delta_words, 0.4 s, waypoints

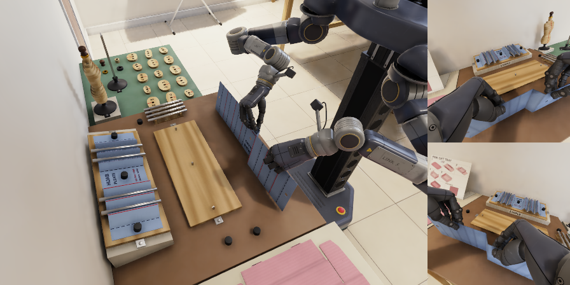R 138 652 664, 12 88 -47, -90 -11 -43, 0, tips 15 37 125, 21 51 126, 4 52 124, -12 51 121, -28 49 109. L 173 652 529, -25 88 41, 93 10 34, 0, tips 15 -38 125, 21 -50 125, 4 -51 125, -13 -49 122, -28 -49 109. Base. Camera 790, -1 74 67, 100 1 0

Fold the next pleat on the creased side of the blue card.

R up 22 near 3 open 18t500489500i500514500m500512501r500513500l499516501 L right 0 tipaway 0t501490497i500504498m500500500r500501499l500500500 B500500500
